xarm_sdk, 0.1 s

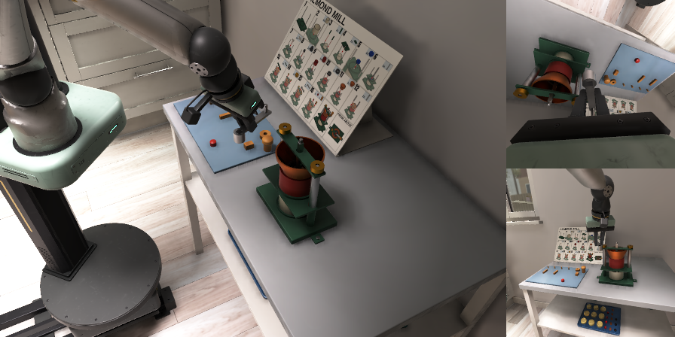R 553 57 236, 14 38 -91, -94 34 0, 15. Camera 821 -591 806, -26 66 -71, 93 36 -1
arm.set_servo_cartesian([552.9, 57.4, 235.7, -179.9, 23.9, -110.0])
arm.set_gripper_position(116)

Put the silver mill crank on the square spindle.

arm.set_servo_cartesian([571.5, 56.9, 244.7, -179.9, 23.9, -124.5])
arm.set_gripper_position(0)
